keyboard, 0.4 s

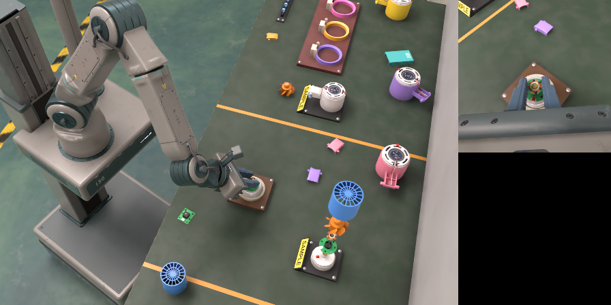R 58 1076 675, 66 68 32, 44 0 -90, 22. Base. Camera 1140, 0 82 58, 100 0 0

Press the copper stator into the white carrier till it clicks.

> f4 x6
